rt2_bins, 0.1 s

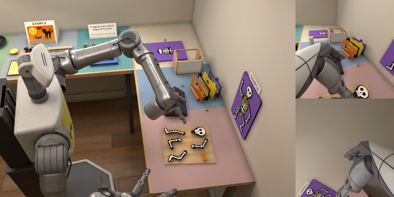R 436 -405 294, 84 54 2, 54 -84 0, 104, tips 9 -10 133, 25 112 135, 7 113 135, -11 113 131. L 667 -36 183, 63 -16 -76, -24 -97 0, 104, tips 9 10 133, 25 -112 135, 6 -113 135, -11 -113 131. Base. Camera 284 -818 1233, 17 64 -75, 97 -25 0

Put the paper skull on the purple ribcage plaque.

0 128 128 128 128 128 128 0 128 128 128 128 128 128 128 128 128 128 128 128 128 128 128 128 128 128 0 128 128 128 128 128 128 128 128 128 128 128 128 138 135 123
